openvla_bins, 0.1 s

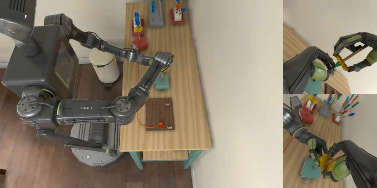R 117 -150 1081, 8 48 88, 25 -86 44, 51, tips 15 13 124, 24 78 125, 6 78 125, -10 41 61, -22 40 55. L 117 -132 1126, 43 79 -44, -90 41 -15, 4, tips 15 -37 124, 24 -56 126, 6 -56 125, -10 -42 56, -22 -42 51. Base. Camera 1056, -8 -48 -87

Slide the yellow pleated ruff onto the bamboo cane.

128 128 128 128 128 128 130 128 126 128 128 129 128 128 130 128 128 128 128 128 128 128 128 128 128 128 128 128 2 128 128 128 128 128 128 128 128 128 128 128 128 128 128 128 128 128 128
